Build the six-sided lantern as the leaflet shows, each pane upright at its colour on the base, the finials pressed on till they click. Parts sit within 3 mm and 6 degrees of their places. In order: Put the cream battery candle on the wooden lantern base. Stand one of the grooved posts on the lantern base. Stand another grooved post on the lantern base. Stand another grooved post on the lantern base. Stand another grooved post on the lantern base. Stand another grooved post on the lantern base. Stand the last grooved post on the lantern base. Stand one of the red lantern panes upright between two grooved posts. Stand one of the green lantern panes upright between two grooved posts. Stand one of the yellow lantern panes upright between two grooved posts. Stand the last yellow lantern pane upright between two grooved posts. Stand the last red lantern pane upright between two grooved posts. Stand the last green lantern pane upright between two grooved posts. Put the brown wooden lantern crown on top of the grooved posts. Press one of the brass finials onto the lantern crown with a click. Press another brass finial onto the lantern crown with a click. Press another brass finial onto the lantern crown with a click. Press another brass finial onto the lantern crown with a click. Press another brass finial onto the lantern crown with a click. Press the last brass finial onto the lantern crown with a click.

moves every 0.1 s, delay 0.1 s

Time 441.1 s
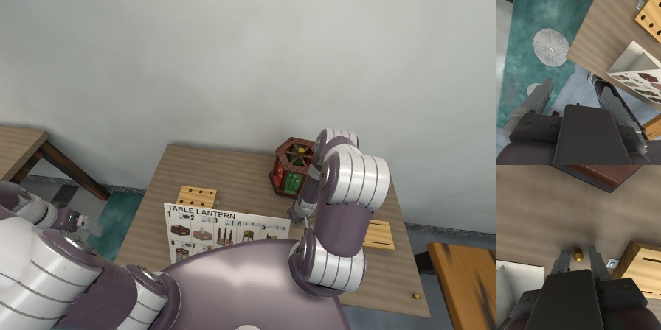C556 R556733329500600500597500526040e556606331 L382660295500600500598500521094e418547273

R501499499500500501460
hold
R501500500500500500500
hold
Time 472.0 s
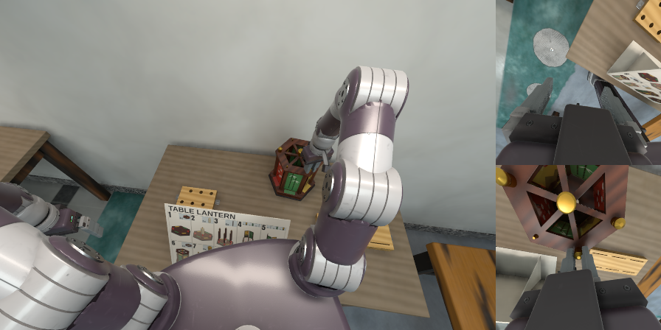C556 R563680362500600500597500525016e555564325 L382661295500600500598500521094e419549273

hold
hold
R501502499
R501504499
hold
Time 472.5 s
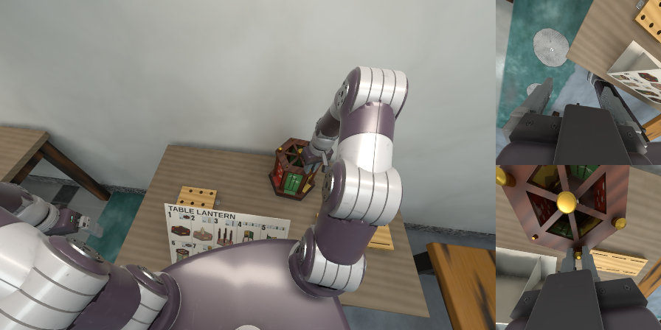C556 R563681362500600500597500525016e555564326 L382661295500600500598500521094e419549273

hold
R500504499
R500507499
hold
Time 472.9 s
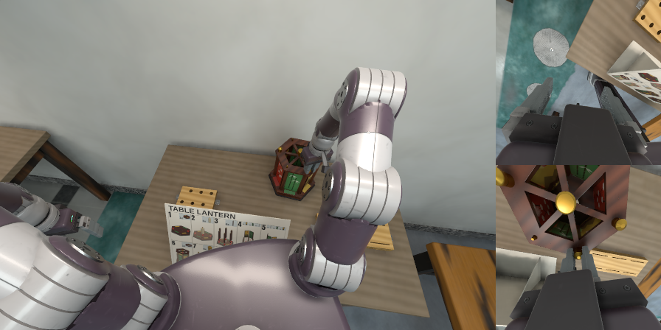C556 R563681363500600501597500525016e555564326 L382661295500600500598500521094e419549273

hold
R500504498
R500501498
hold
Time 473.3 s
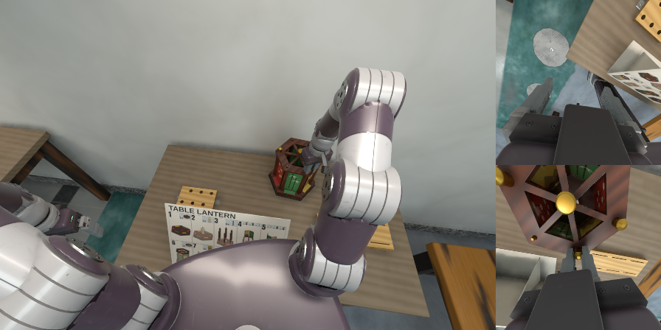C556 R563681363500600501597500525016e555564326 L382661295500600500598500521094e419549273

hold
hold
R500501498500500500514
hold
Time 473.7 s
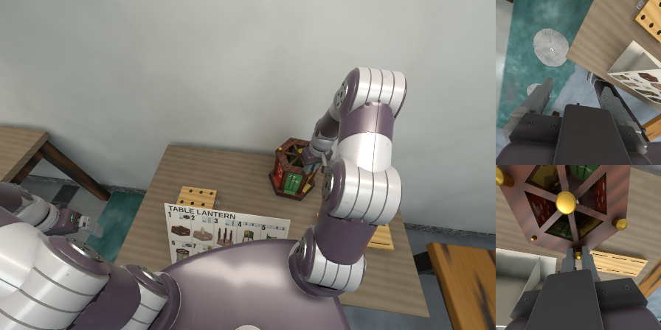C556 R563681362500600501597500525017e555564326 L382661295500600500598500521094e419549273

hold
hold
hold
hold
R501486499500500500506
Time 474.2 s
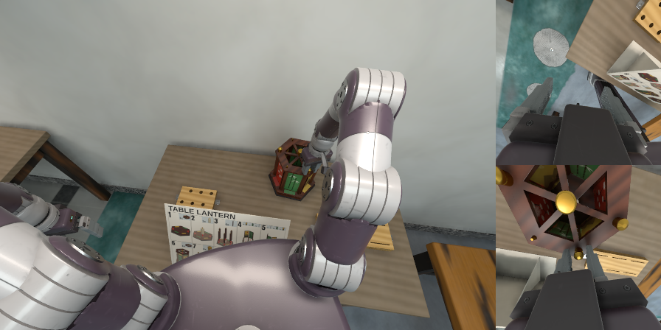C556 R563682362500600501597500525030e555564326 L382661295500600500598500521094e419549272

R501475496
R502478485
R504490471
R506508458
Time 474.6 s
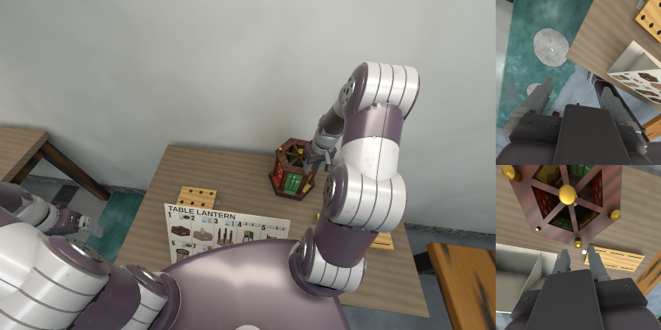C556 R563674358500600501597500525036e554559321 L382661295500600500598500521094e419549272

R507524450
R508534447
R508536447
R508536448e523521509 Le500501500
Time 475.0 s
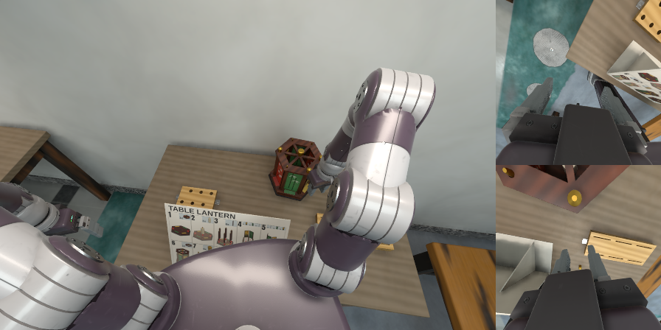C556 R566685338500600501597500525036e558560317 L382661295500600500598500521094e419549273

R507536448e527527511
R507537448e534534509
R507537447499500500500e521522503 Le498498502
R509537447e542545493 Le497498502
